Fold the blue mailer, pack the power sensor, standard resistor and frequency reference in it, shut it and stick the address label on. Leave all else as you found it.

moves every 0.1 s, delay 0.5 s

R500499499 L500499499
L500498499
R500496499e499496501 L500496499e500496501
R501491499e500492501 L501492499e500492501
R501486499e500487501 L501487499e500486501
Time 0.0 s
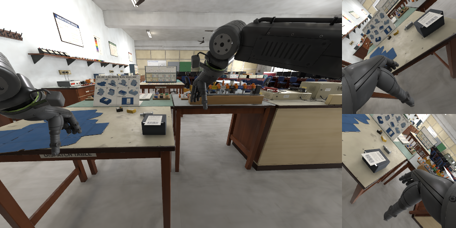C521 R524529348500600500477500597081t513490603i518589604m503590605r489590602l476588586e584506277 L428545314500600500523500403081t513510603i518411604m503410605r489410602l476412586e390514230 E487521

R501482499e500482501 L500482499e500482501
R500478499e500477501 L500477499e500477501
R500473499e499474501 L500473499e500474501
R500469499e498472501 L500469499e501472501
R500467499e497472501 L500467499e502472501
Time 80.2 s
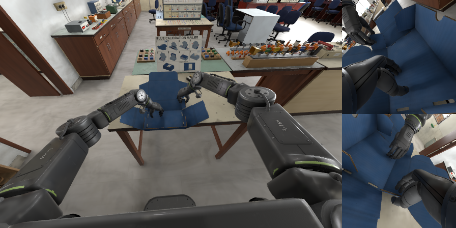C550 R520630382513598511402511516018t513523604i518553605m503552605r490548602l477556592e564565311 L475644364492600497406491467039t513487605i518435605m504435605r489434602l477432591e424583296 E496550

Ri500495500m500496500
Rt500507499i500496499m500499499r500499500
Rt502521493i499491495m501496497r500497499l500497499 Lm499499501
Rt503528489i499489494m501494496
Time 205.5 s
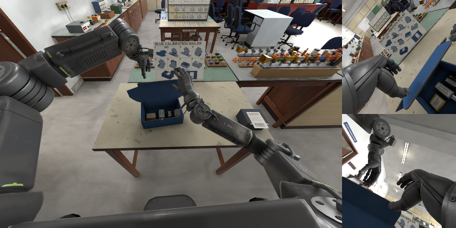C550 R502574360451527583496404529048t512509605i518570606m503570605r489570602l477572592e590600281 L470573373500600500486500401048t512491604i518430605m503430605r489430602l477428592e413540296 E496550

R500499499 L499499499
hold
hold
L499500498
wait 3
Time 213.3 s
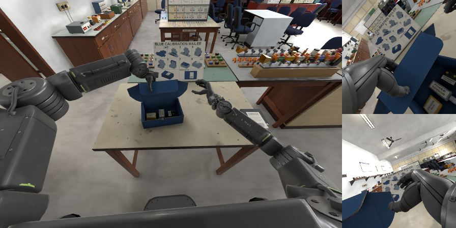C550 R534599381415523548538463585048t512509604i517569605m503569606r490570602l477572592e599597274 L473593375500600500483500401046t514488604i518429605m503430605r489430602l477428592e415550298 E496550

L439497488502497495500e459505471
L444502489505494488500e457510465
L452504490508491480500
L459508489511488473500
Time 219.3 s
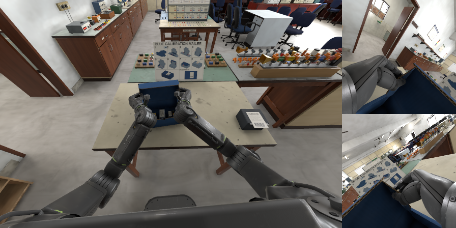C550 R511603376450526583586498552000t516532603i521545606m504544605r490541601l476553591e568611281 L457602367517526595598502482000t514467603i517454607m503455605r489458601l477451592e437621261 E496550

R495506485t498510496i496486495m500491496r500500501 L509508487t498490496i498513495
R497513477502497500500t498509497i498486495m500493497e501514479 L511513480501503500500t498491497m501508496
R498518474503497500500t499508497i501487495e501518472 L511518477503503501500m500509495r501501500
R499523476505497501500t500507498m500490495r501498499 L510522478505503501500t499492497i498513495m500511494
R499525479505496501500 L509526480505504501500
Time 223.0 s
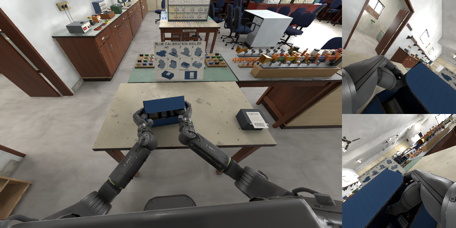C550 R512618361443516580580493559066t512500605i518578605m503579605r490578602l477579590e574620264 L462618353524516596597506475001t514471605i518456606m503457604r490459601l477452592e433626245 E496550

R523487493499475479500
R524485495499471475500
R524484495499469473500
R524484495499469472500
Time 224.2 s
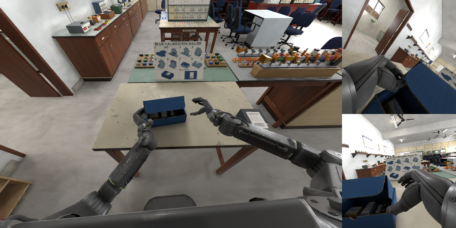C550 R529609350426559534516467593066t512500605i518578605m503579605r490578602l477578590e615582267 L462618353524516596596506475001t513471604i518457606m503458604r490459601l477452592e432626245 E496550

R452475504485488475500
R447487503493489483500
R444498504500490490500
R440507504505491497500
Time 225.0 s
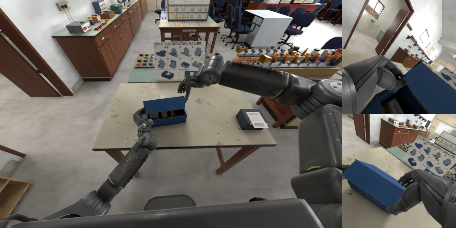C550 R513592353472595486474506596066t512500605i518578605m503579605r490578602l477578590e595550299 L462618353524516596596506475001t513471604i518457605m504458604r490459601l477452592e432625245 E496550

R482524497
R492520496
R498511497501500501500
hold
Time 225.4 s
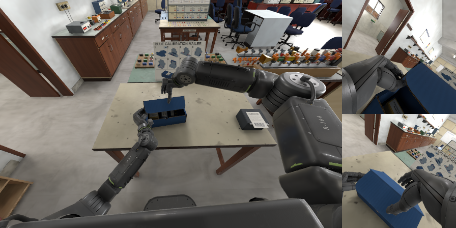C550 R491595355478597488462503592066t512500605i518578605m503579605r490578602l477578590e579551307 L462618353524516596597506475001t513471604i518457605m504458604r490459601l477452592e432625245 E496550

R500500499
hold
hold
R504500500501500500500 Lt499493498i499506498m500503498
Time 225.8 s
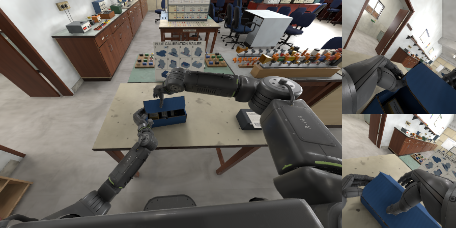C550 R482603354477597491458499591066t512500605i518578605m503579605r490578602l477578590e573556309 L462618353524516596596506475001t513471604i518457605m504458604r490459601l477452592e432625245 E496550

R509502501 Lt500499500i500501500m500501500
R512503501502500501500 Lt500501500i500499500m500499500r500499500l500499500
R512502501 L500499498t500501500i500499500m500498500r500498500l500498500
R508501500501499501500 L498498492t500502500i500498500m500497500r500497500l500497500
L496497485t500502500i500498500m500497500r500496500l500497500
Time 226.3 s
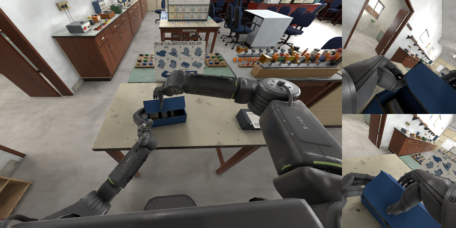C550 R482604354477597492458498591066t512500605i518578605m503579605r490578602l477578590e573557309 L462618353524516596596506474001t513471604i518457605m504458604r490459601l477452592e432625245 E496550

L494496479500500501500t499507500i500490500m500490501r500493500l500493500
R500500499 L493495477500502502500t499512499i500487499m500486501r500484501l500492500
L491493479498507506500t499512498i499487499m500487501l500491500
R500501499501500500500 L489491481495514511500t499508499r499489501l500493500e457488487
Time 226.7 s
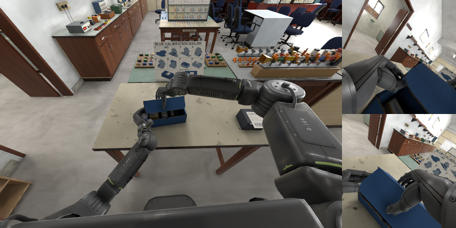C550 R486605355476597493458496591066t513500605i518578605m503579605r490578602l477578590e576558308 L462618353525516596596506474005t514473605i519455606m503457604r490458601l477450592e432625245 E496550

R499504501504500502500 L486488484493521517500t499500500e438477493
R499509502507500504500t499501499 L485486486491527522500t500495501m500498500
R500513503508500505500 L484484487489531525500
R500515503508500504500 L485483488488533526500
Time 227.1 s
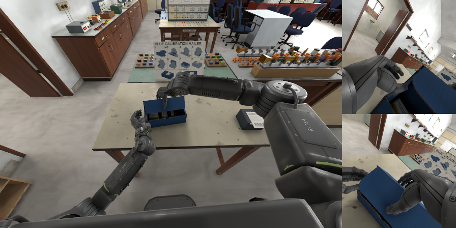C550 R486605355476597493457496590066t513500605i518578605m503579605r490578602l477578590e577558308 L460617346526517595596508473024t513482604i519445605m503446605r490447602l477443592e429626240 E496550

R500517503507500502500e501513498 L485483489488533526500t500498500e424426513
R500517503507500500500e498511499 L484484490489532526500e435419515
R500512502t499500501 L478485495489527527500
Ri500499500 L472487500489522527500
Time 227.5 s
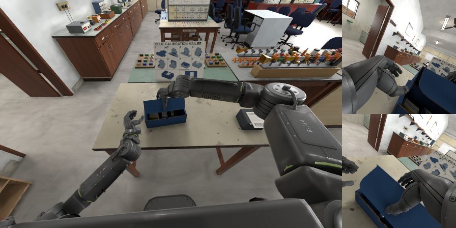C550 R486607356473596498457490590066t513501604i518578605m503579605r490578602l477578590e578560307 L456613341543532584583523449032t512485604i518440605m503440605r489440602l477438592e411619236 E496550

L465489506490515527500
L463491509491510525500
Rt499502500m500499501 L473493508494506517500
Rt499503500 L486496504497503509500
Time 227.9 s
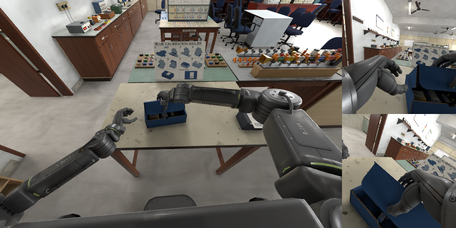C550 R486612358471596506457482589066t513501604i518579605m503579605r490578602l477578590e579564307 L452609337557558558548534419030t513482604i518440605m503439605r489440602l477437592e385597240 E496550

R501501499
hold
Ri499499500
hold
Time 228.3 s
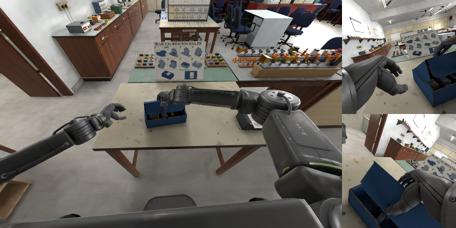C550 R486613358471596507458481589067t513499604i518579605m503579605r490578602l477578590e578565306 L440606338544580541521535409030t513482604i518440605m503439605r489440602l477437592e375575243 E496550

Rt499503501
hold
Ri500498500 L502499500
L503499500
Rt500504500i500497500r500496500l500497501
Rt500507501i500495501m500498500r500495500l500496501
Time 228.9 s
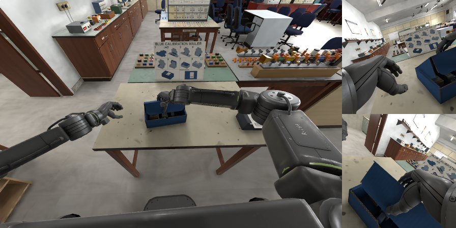C550 R486613358471596507458481588067t513500604i517579605m503579606r490578602l477578590e578565306 L437606339541583539518534408030t513482604i518440605m503439605r489440602l477437592e374572243 E496550

hold
Rm500497500r500497500
Rt501506500i500495500r500499500
Rt501505500
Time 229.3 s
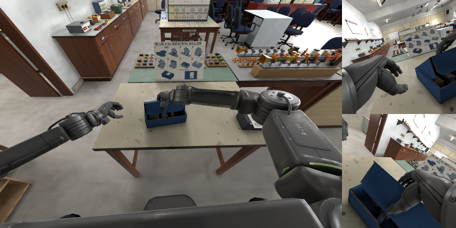C550 R486613358471596507458481588066t512500605i517578605m503579606r490578602l477578590e578565306 L438606339541583539518534408030t513482604i518440605m503439605r489440602l477437592e374572244 E496550

hold
Rr500499500
R501505498502500499500m500499500
R501513498505500498500t500504500i500497501
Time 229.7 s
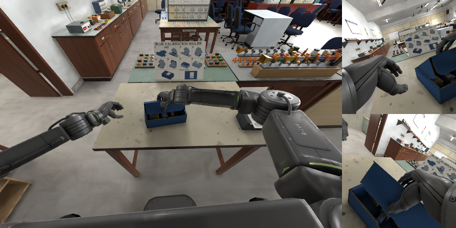C550 R486613358471596507458481588063t512502605i518577606m503578606r490575602l478572593e579565306 L438606339541583539518534408030t513482604i518440605m503439605r489440602l477437592e374572244 E496550

R501520496509501497500t500502500
R501525494510501495500t500501500i499499500m500501500
R500522491506502493500t500501500
R498514487497502489500t499502500l499502499
R498506483489502487500t499502500
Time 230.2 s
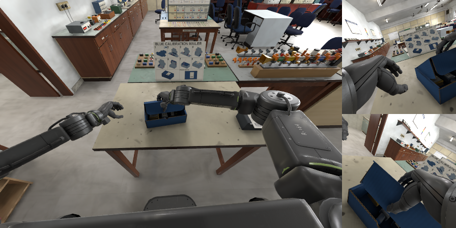C550 R486613358471596508457480588062t513503605i518577605m503577605r490575602l478572593e579565306 L438606339541583539518534408030t513482604i518440605m503439605r489440602l477437592e374572244 E496550

R499500480485501486500t499501500i500499500r500501500
R503500478486500489500t500503500i501498501m500497500r500504500l499506498e491482507
R509506477490500493500t500499500i501501501m500497500l500506498e500490502
R514512479493500496500 L501499498
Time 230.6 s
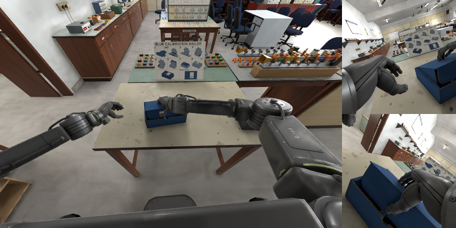C550 R486620357477596518457473586065t513500605i517577605m503578605r490574602l478572593e578571305 L438606339541583539518534408030t513482604i518440605m503439605r489440602l477437592e374572244 E496550

R512511486m500496500l500505498
Rm500495501r500501500l499505498
R503502498498500500500
Rm500494501
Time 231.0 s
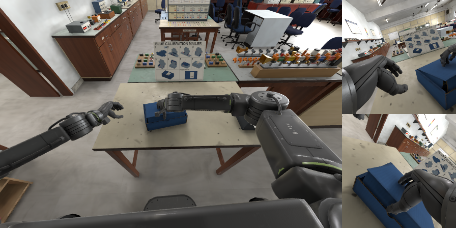C550 R487621349491600504456493589064t512503605i517578605m503581605r490576602l477572592e574567307 L438606339541583539518534408030t513482604i518440605m503439605r489440602l477437592e374572243 E496550

Rm500494500
hold
R501499499500500500500
hold
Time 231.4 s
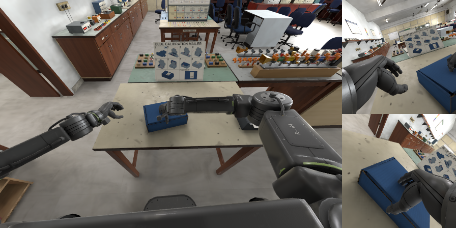C550 R489624345494600500456497590066t512501605i518578606m503580605r490578602l478575591e576567307 L438606339541583539518534408030t513482604i518440605m503439605r489440602l477437592e374572244 E496550

hold
hold
hold
R505492496499500500500m501500500
R509484494498500500500m500501500
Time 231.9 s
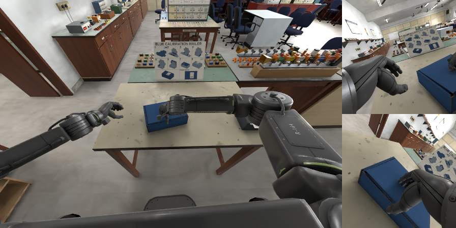C550 R490624345494600499456498590065t512501605i518578606m503577605r490579602l478576591e576566307 L438606339541583539518534408030t513482604i518440605m503439605r489440602l477437592e374572244 E496550

R509475494m500502500
R505471496m500503500
R502477498
hold
hold
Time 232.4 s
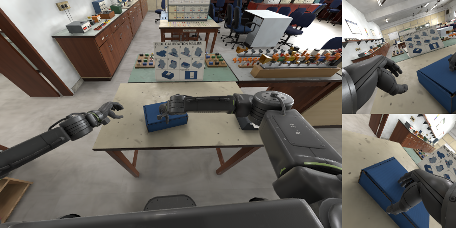C550 R490623345494600498456499590063t512501605i518578606m504575605r490579602l478576591e576566307 L438606339541583539518534408030t513482604i518440605m503439605r489440602l477437592e374572243 E496550

hold
hold
B497497499
B489489497
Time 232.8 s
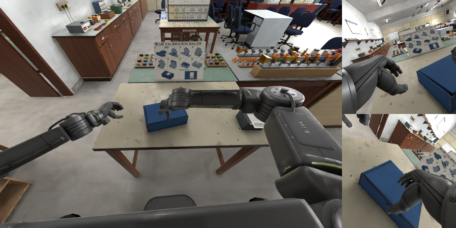C550 R492615344494600497456500590065t512501605i518578606m504578605r490579602l478576591e579562307 L438606339541583539518534408030t513482604i518440605m503439605r489440602l477437592e374572244 E496550

B477478495
B467469493
B461464491
B461463491
R499500500 B465467492
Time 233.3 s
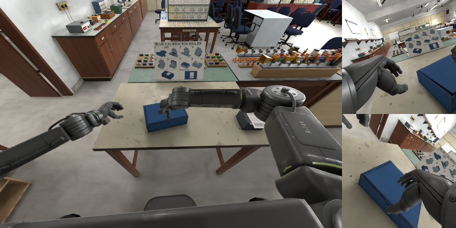C550 R492614343494600497456500590065t512501605i518578606m504578605r490579602l477577591e579561306 L438606339541583539518534408030t513482604i518440605m503439605r489440602l477437592e374572243 E496550

B474475494
B485486496
hold
hold
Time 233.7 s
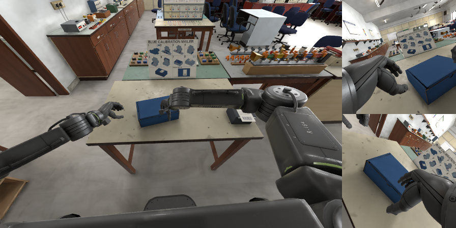C550 R493614343494600497456500590065t512501605i518578606m504578605r490579602l477577591e580561306 L438606338541583539518534408030t513482604i518440605m503439605r489440602l477437592e374572243 E496550

hold
hold
hold
hold
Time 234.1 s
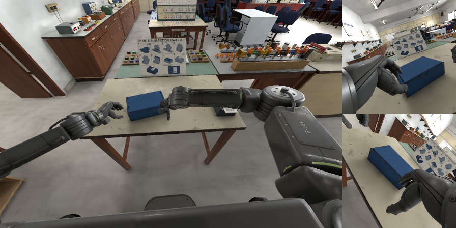C550 R491614345493600497456499590065t512501605i518578606m504578605r490579602l477577591e577562308 L437606340540583539518535408030t513482604i518440605m503439605r489440602l477437592e372572245 E496550

hold
hold
R525498492508503502500t500501500m500497500r500497500l499497501
R551496484516506503500t500507500i500494500m500492500r500492500l499492501
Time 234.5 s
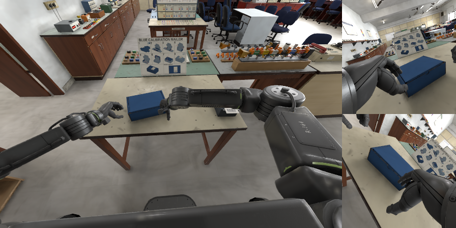C550 R492615343494600497456500590065t512501605i518578606m504578605r490579602l477577591e580561306 L438607339541583539518534408030t513482604i518440605m503439605r489440602l477437592e375572243 E496550

R571495477522508505500t500511500i500491500m500488500r500488500l500488500
R577495475523508505500t500510500i500491500m500488500r500488500e569509449
R576495475523508505500t500510500i500491500m500489500r500489500l500496498e567507440
R575496476523509504500t500509500i500490500m500495500r500495500l499502499e562504433
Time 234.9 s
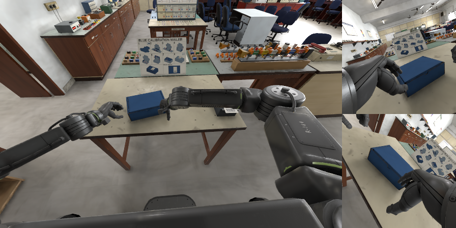C550 R492614344494600497456500590065t512501605i518578606m504578605r490579602l477577591e579561307 L438606339541583539518534408030t513482604i518440605m503439605r489440602l477437592e374572244 E496550

R574496476524509504500t500503500i500494500m500496500r500496500l499499500e556501426
R575496476524509504500t500503500i500495500
R575496476524509505500t500503499i500496499m500498500
R575497476524509505500t501509498i500494498m500497499
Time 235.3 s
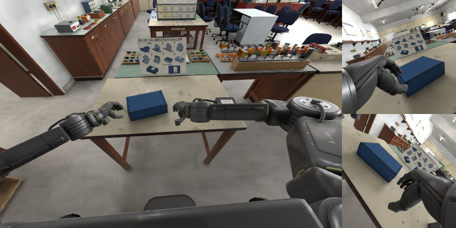C550 R511613339490598519463478590047t512510605i518571606m504567605r490568602l478564593e599564295 L438606339541583539518534408030t513482604i518440605m503439605r489440602l477437592e374572244 E496550

R575498477524508504500t500501500i500499500m499500500
R574498477523508504500i500501500
R574498477523508504500
R571499478523508504500m500501500
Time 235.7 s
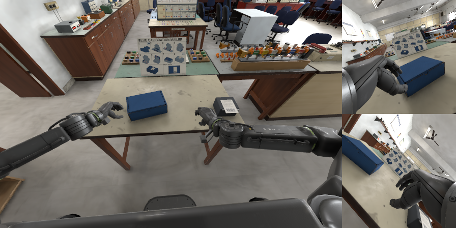C550 R537611332488588547475452584033t512516605i518562606m504561605r490561602l476563592e619565270 L438606339541583539518534408030t513482604i518440605m503439605r489440602l477437592e374572244 E496550

R564505481521507504500
R555512485518506503500
R541522492514505503500
R528530499510503502500
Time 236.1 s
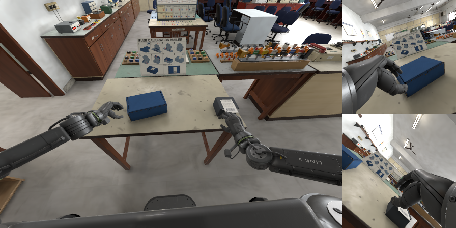C550 R559610327490573568485431571026t513521604i518559605m503559605r490561602l476563592e627557247 L437606339541583539518534408030t513482604i518440605m503439605r489440602l477437592e374572244 E496550

R515531504
R507529505e495523517
R502525504e495523510
R500524504500501500500e496523504
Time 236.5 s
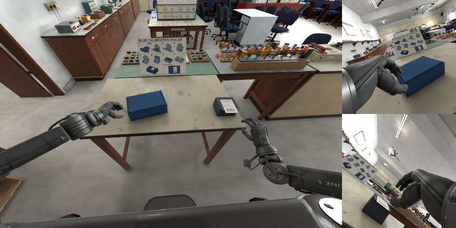C550 R585610320494550586495414550029t512518605i518560605m503560605r490561602l476563592e628553239 L437606339541583539518534408030t513482604i518440605m503439605r489440602l477437592e374572244 E496550

R500519503
R500511502
R500504500
hold
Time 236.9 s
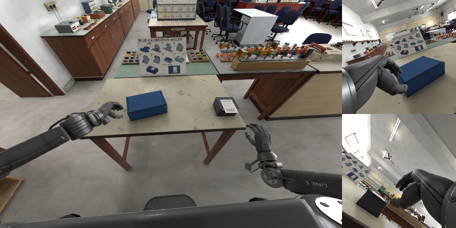C550 R592620321495542591498409542029t512518605i518560605m503560605r490561602l476563592e627560246 L437606339541583539518534408030t513482604i518440605m503439605r489440602l477437592e374572244 E496550

hold
hold
R499499516
R498499534500501500500
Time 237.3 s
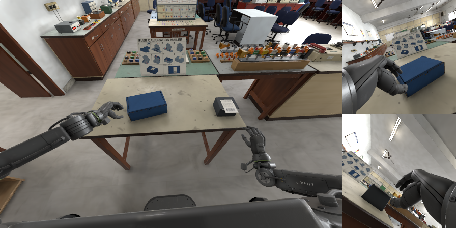C550 R593627322495542591498409542029t512518605i518560605m503560605r490561602l476563592e626567247 L438606339541583539518534408030t513482604i518440605m503439605r489440602l477437592e374572244 E496550

R497499547
R496499550
R496499550500501500500
R497499547
R498499533
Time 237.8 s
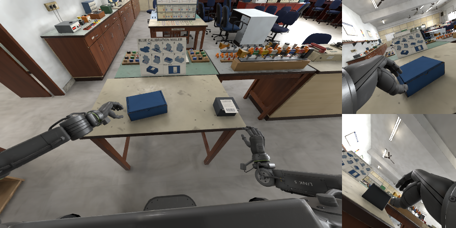C550 R592627323496542591498409542029t512518605i518560605m503560605r490561602l476563592e626568247 L438606339541583539518534408030t513482604i518440605m503439605r489440602l477437592e374572244 E496550

hold
R499498505
hold
R500499499
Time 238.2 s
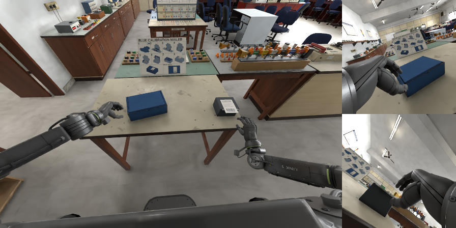C550 R591627340496542591499409542029t512518605i518560605m503560605r490561602l476563592e623573252 L438606339541583539518534408030t513482604i518440605m503439605r489440602l477437592e374572244 E496550

hold
R500501505t500506500i500496500m500495500r500495500l500495500
R499504515
R499505524t500506500i500496500m500495500r500495500l501495500
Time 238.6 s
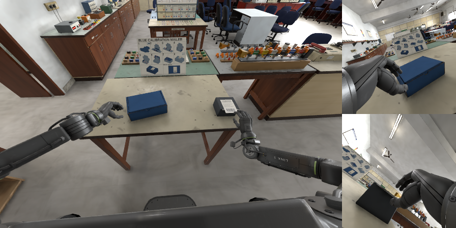C550 R591627349497542591499409542029t512518605i518560605m503560605r490561602l476563592e621577255 L438606339541583539518534408030t513482604i518440605m503439605r489440602l477437592e374572244 E496550

R498505528t500505500i500496500m500495500r500495500l501495500
R499502523t500505500i500496500m500495500r500495500l500495500
Rt500505500i500496500m500495500r500495500l500495500
R500499504t500505500i500495500m500495500r500495500l500495500
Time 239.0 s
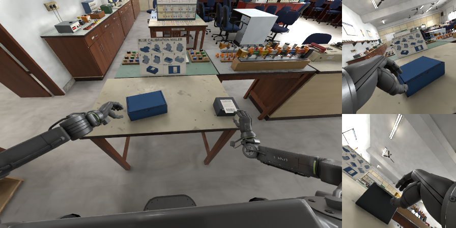C550 R591627349497542591499409542028t512519605i518559605m503560605r490560602l476562592e621577256 L438606339541583539518534408030t513482604i518440605m503439605r489440602l477437592e374572244 E496550

R500499500t500505500i500495500m500495500r500495500l500495500 L500499498
Rt500505500i500495500m500495500r500495500l500495500
Rt500505500i500495500m500495500r500495500l500495500
Rt500505500i500495500r500495500l500495500
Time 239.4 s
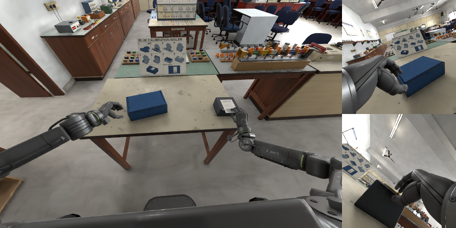C550 R591629359497542591499409542013t513527605i518553605m503552605r490552602l477554592e618581260 L438606339541583539518534408030t513482604i518440605m503439605r489440602l477437592e374572244 E496550

Rt500502500i500495500m500500499
Rt501507498i500498499m500498499r500499499l500496500
Rt502514494i500495497m501496497r500497499
Rt502520491i499492495m501494497r500496498
